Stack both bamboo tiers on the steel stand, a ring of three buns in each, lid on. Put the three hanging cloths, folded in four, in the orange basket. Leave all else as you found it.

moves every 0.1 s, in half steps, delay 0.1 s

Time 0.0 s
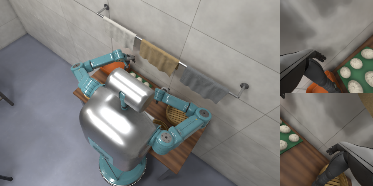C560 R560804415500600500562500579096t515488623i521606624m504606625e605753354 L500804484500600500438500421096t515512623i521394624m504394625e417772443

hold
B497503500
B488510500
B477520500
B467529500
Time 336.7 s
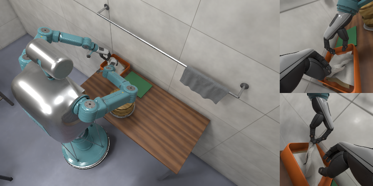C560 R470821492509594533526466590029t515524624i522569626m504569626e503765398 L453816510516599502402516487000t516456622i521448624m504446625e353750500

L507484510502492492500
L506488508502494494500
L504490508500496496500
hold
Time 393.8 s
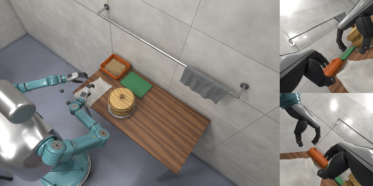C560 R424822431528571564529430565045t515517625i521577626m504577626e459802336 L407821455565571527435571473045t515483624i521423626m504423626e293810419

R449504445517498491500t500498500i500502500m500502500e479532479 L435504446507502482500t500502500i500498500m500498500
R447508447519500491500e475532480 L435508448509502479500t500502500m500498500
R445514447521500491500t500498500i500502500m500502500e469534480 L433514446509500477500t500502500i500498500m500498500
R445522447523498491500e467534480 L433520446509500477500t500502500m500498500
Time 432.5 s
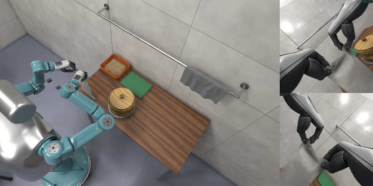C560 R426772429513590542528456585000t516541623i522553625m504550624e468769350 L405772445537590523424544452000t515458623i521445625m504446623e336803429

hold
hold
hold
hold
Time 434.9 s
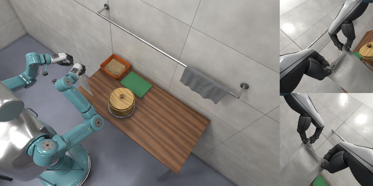C560 R426755429514590542528456585000t516541623i522553625m504550624e452771350 L406755445537590523424544452000t515458623i521445625m504446623e330783429

hold
hold
hold
hold
hold
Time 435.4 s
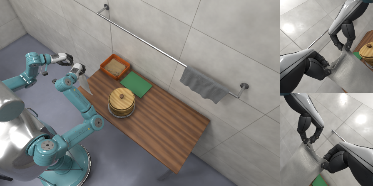C560 R426755429514590542528456585000t516541623i522553625m504550624e452771350 L406755445537590523424544452000t515458623i521445625m504446623e330782429

B505500500
B515500500
B528500500
R504504506498500502500 B540500501
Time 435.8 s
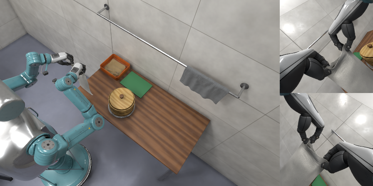C560 R428754432514590542528456585000t516541623i522553625m504550624e456771355 L408754448537590524424544452000t515458623i521445625m504446623e334782434

B550500501
B556499501
B560499501
B561500501
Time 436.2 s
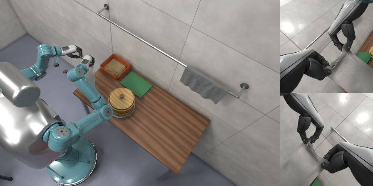C560 R442755451513590541528457586000t516541623i522553625m504550624e471771375 L422755466537590523424544452000t515458623i521445625m504446623e349782453

B560500501
R498498500 B555500501
B549500501
B540499500
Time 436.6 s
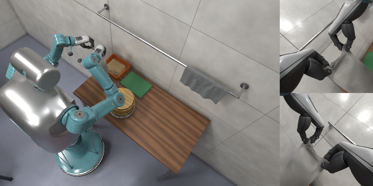C560 R458755472513590541528457586000t516541623i522553625m504550624e486771395 L438755488537590523424544451000t515458623i521445625m504446623e364782473

B529499500
B517500500
hold
hold
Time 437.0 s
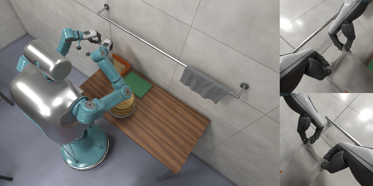C560 R466755481513590541528457586000t516541623i522553625m504550624e491771402 L445755497537590523424544451000t515458623i521445625m504446623e369782480

hold
hold
hold
hold
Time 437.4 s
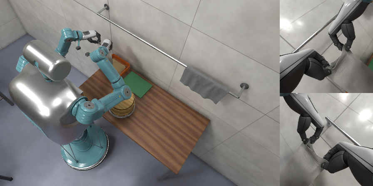C560 R465755480513590541528457586000t516541623i522553625m504550624e491771402 L444755496537590524424544451000t515458623i521445625m504446623e369782480

hold
hold
hold
hold
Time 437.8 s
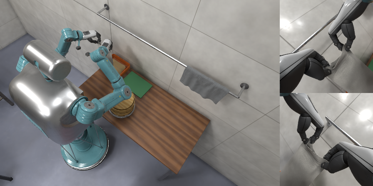C560 R465755480513590541528457586000t516541623i522553625m504550624e491771402 L444755496537590524424544451000t515458623i521445625m504446623e369782480

hold
hold
hold
hold
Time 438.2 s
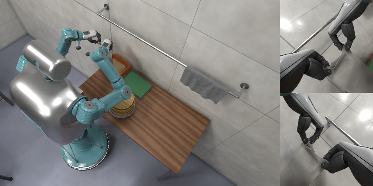C560 R465755480513590541528457586000t516541623i522553625m504550624e491771402 L444755496537590524424544451000t515458623i521445625m504446623e369782480

hold
hold
hold
hold
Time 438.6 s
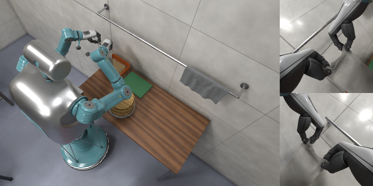C560 R465755480513590541528457586000t516541623i522553625m504550624e491771402 L444755496537590524424544451000t515458623i521445625m504446623e369782480

hold
hold
Re520480497
Re546454491
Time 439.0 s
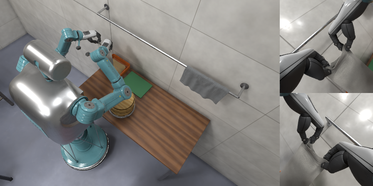C560 R465755480513590541528457586000t516541623i522553625m504550624e492769401 L444755496537590524424544451000t515458623i521445625m504446623e369782480

Re557434486
R500500500e555424485
Re549420485
Re541418485
